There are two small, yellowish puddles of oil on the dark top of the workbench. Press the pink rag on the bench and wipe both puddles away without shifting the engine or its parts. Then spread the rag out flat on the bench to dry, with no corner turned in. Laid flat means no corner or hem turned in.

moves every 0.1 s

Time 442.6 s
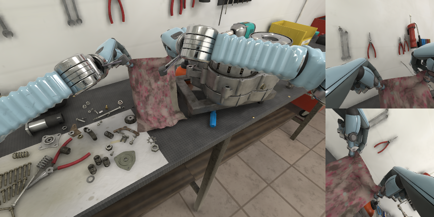C541 R508565392518590540461470587000t518576627i519590627m507565581r490565558l478563551e585542313 L470566384549576541524534409000t516422626i519411626m507428568r490435558l478437551e405561277 E481541

R499508510500501497500 L500508510500499499500
R498509513500501497500e492501505 L500510512499499499500
R499511514500501497500 L500511513499499500500
R499512514500501497500 L499511514e509500507
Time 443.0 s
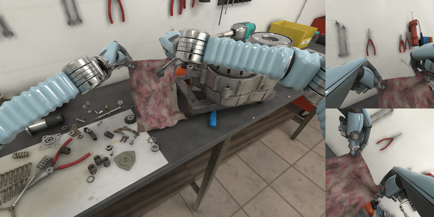C541 R507570397523589539462472588000t518576627i519590627m507565581r490565558l478563551e581543315 L470570389550577541525533409000t516422626i519411626m507428568r490435558l478437551e408562279 E481541

R497513514500500497500 L498513513499498500500e508501505
R497514514500500497500 L497514512
R497515513500501497500 L498514512499498499500
R496515513499501497500 L497516512
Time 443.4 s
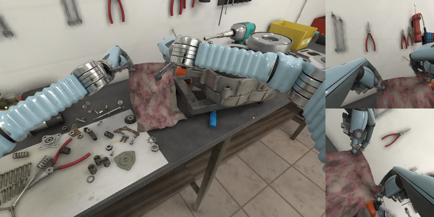C541 R506576404528588538461474588000t518576627i519590627m507565581r490565558l478563551e576547317 L469577395549577541527531409000t516422626i519411626m507428568r490435558l478437551e412563282 E481541

R496515513 L497516512499498500500
R496516512499500498500 L496516511499498500500
R496516512499500497500 L497515511
R496515513500501497500 L497516512499498499500
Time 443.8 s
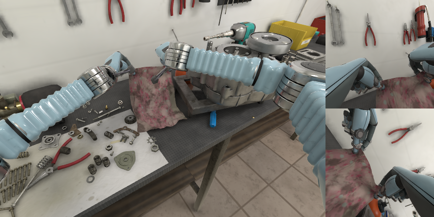C541 R505583410532588536461478589000t518576627i519590627m507565581r490565558l478563551e571550320 L468584401549577541529530409000t516422626i519411626m507428568r490435558l478437551e417566283 E481541

R496516513500501498500 L496515512
R496516512499500498500 L497515511499498500500
R497515512499500498500 L497515511499498500500
R497514511500500498500 L497514510
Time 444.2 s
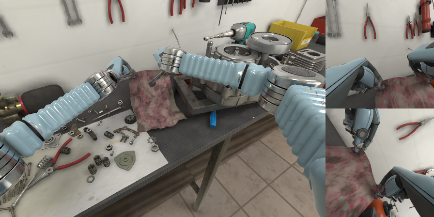C541 R503591415535587534460480590000t518576627i519590627m507565581r490565558l478563551e564553321 L466591406548578541532528409000t516422626i519411626m507428568r490435558l478437551e423567285 E481541

R496514509499500498500 L497514509499499500500
R497514508 L497514508
R498513507499500499500 L498513506499499499500
R498513506498500499500 L498512506
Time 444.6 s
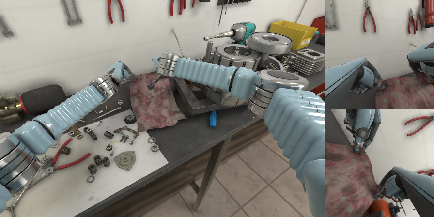C541 R502597419537587533460483590000t518576627i519590627m507565581r490565558l478563551e559556322 L465598410548578540533526409000t516422626i519411626m507428568r490435558l478437551e428568287 E481541

R497512506 L498512506499500500500
R498511505499500500500 L498511505499500500500
R499509504e493500502 L498509504499499500500
R498506503499500500500 L499506503
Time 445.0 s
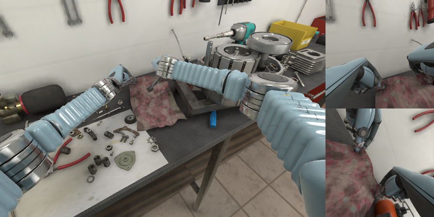C541 R501602421538587531460485590000t518576627i519590627m507565581r490565558l478563551e555557323 L464602412549578539533525409000t516422626i519411627m507428568r490435558l478437551e433568289 E481541

R499503502 L499504502
R500502501
hold
hold
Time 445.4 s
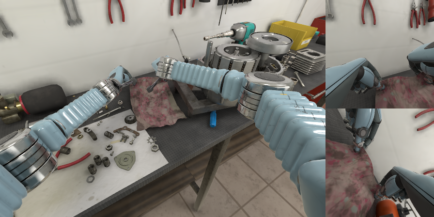C541 R501604422538588530460486591000t518576627i519590627m507565581r490565558l478563551e554557323 L464604413548579539533525409000t516422626i519411627m507428568r490435558l478437551e435567289 E481541

hold
R500500500500500499500 L500501500
R500501500499500499500 L500502500499500499500
R500503500 L499502500
R500504501498500499500 L498503500499500500500
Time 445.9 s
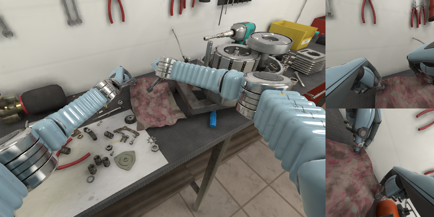C541 R501604423538588530460487591000t518576627i519590627m507565581r490565558l478563551e553557323 L464605413549578538533524409000t516422626i519411627m507428568r490435558l478437551e435567289 E481541

R500506502 L498505500499500500500
R500506502498500499500 L498505501499500500500
R501506501497500499500 L497505501499500500500
R500505501498500499500 L498504500499500499500
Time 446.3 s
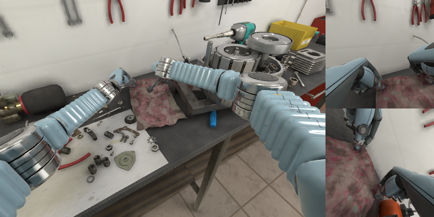C541 R501607423540588526460491591000t518576627i519590627m507565581r490565558l478563551e551557323 L463607414549579537533522408000t516422626i519411627m507428568r490435558l478437551e437566290 E481541

R500503501499500499500 L498503500
R500502501 L499501500499500500500
hold
L500500500
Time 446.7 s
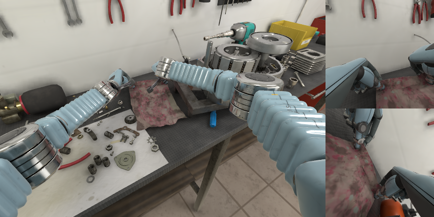C541 R501609424540588525460493591000t518576627i519590627m507565581r490565558l478563551e550558323 L463608414549579536533521408000t516422626i519411627m507428568r490435558l478437551e437566290 E481541

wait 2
Rt499517493i503479492m501499497 Li503517492
Rt499510497i501490496m501500497r500500502l501500502 Lt501490496i501507496m500502501r500500502l501500502
Rt498498500i498511500m501502499r500499505l501498507 Lt500505501i498487501m500503506r500501505l501501505
Rt499489501i498522501m501502500r500497510l502497509 Lt500515501i498474501m500503512r501503510l502503509
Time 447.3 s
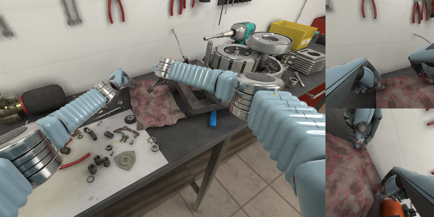C541 R501609424540588525460492591000t518576627i518592627m507566581r491565560l479562553e550558323 L463608414549579536533521408000t517423626i519408626m507429569r490435560l478438553e438566291 E481541

Ri498525501m500502500r500499510l501499508 Lt500516501i497472501m500504510r500501510l501501509
Rt498487501i499521500m500503500l501500505 Lt499516501m500500507
Rt498492500i499509499r500501504 Lt499506501i499493500m500499504r499499504l501500502
Rt499496500l501500502 Lt499506501i500499500l501500502
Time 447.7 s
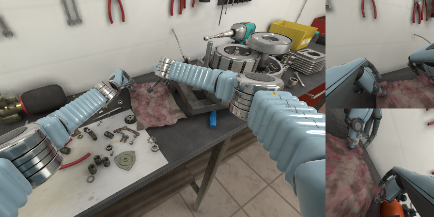C541 R502609424540588525460492591014t517563629i516618628m507568581r491563570l479561562e550558323 L463608414549579536533521408018t516441629i516381627m507431580r490437570l479439562e438566291 E481541

Rt499496499r500500502 Lt500502499i500501500r500500502l501500501
Rt500501498 Lt500498498
Rt500501499 Lt500496498
hold
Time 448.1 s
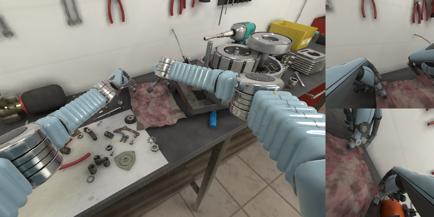C541 R501609424540588525460492591019t517559628i516618627m507570582r491563571l479560563e550558323 L463608414549579536533521408020t516442628i516382628m507430582r490437571l479439563e438566291 E481541

hold
hold
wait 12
R499499500 L500498499
R498499501501500501500 L500497499
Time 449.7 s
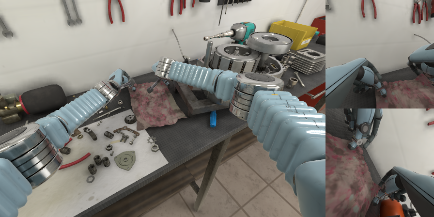C541 R501609424540588525460493591018t517559628i516618627m507570582r491563571l479560563e549558323 L463608414549579536533521408019t517441627i516382628m507430582r490437571l479439563e437566290 E481541

R496499503502500501500 L499495499
R495500504503500501500 L499492499
R494500505504500502500 L499490499e491493500
R494500507505500502500 L499488498
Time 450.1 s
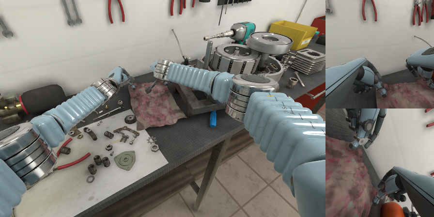C541 R499609426538588529460488591018t517559628i516618627m507570582r491563571l479560563e547559323 L463605413549579536533521408019t517441627i516382628m507430582r490437571l479439563e435564290 E481541

R495499509504500501500 L498486496500501500500
R495500509503500501500 L497486494501502500500
R496499510502500501500 L496485493501502500500
R496498510502500501500 L496484492501502500500
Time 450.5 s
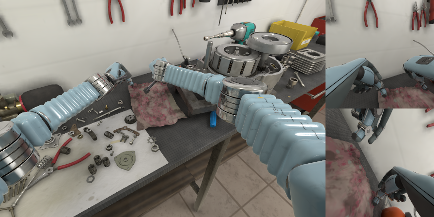C541 R497609431537587533460483590018t517559628i516618627m507570582r491563571l479560563e542560323 L461599411550579536532522408019t517441627i516382628m507430582r490437571l479439563e427562289 E481541

R497495508502500501500 L494482490501503501500
R497493505 L491482487501505502500
R497488503 L488481482501506502500
R497485501 L486480479500507502500
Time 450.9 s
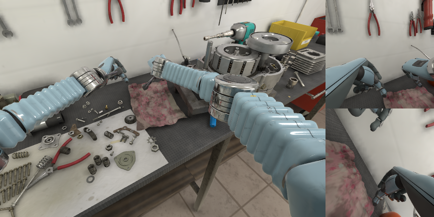C541 R496605434536587534460481590018t517559628i516618627m507570582r491563571l479560563e538558324 L457591406550580534525524406019t517441627i516382628m507430582r490437571l479439563e416559285 E481541

R497483499 L484481476500508503500
R497482496 L484481475501509503500
R497480492500501501500 L485483472500509503500
R497478487500502503500 L486484470500509503500e471468480
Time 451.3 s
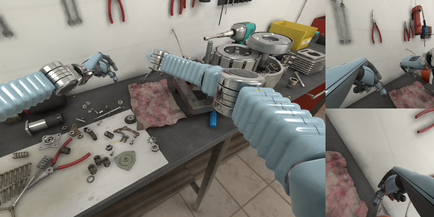C541 R494598432536587534461481590018t517559628i516618627m507570582r491563571l479560563e541555324 L451583394550582529513526404019t517441627i516382628m507430582r490437572l479439563e401550277 E481541

R497477481500502504500 L488486468500510504500e473466477
R498477477499503504500 L489488466500510504500e477465478
R497477475498503504500e519489501 L490489465499510504500e481462476
R497477474498503505500e517489500 L491490465499510504500e485457478
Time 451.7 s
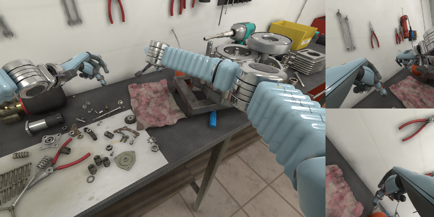C541 R493587422532589532466479592018t517559628i516618627m507570582r491563571l479560563e550552325 L445577380548585522497527404019t517441627i516382628m507430582r490437572l479439563e390536267 E481541

R497479475498503505500e514491500 L492491467500509504500
R498481478499503504500 L493491471500508503500
R498486485499502502500 L494494479499506502500
R499491491499502501500 L496495487499504502500
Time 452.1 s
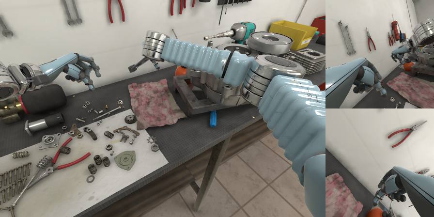C541 R491579413528591530471478593018t517559628i516618627m507570582r491563571l479560563e555548324 L442574367546587517485527405019t517441627i516382628m507430582r490437572l479439563e388519260 E481541

R500496495499501501500 L499498493
hold
hold
hold
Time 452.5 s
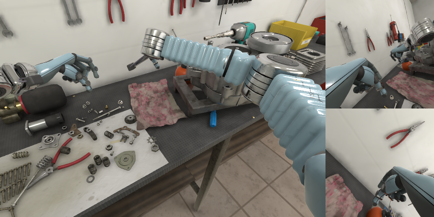C541 R491578412527592529472479594018t517559628i516618627m507570582r491563571l479560563e556548324 L441573365546588516483526405019t517441627i516382628m507430582r490437572l479439563e389515259 E481541

hold
hold
hold
hold
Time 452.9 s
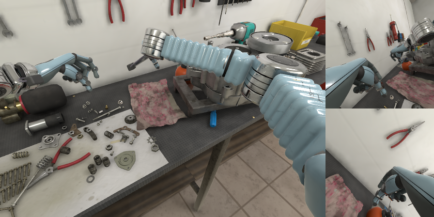C541 R491578412527592529472479594018t517559628i516618627m507570582r491563571l479560563e555548324 L441573365546588515483526405019t517441627i516382628m507430582r490437572l479439563e389514259 E481541

hold
hold
hold
hold
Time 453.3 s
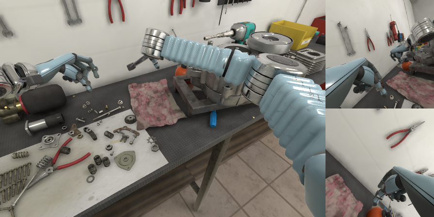C541 R491578412527592529472479594018t517559628i516618627m507570582r491563571l479560563e555548324 L441573365546588515483526405019t517441627i516382628m507430582r490437572l479439563e389514259 E481541

done
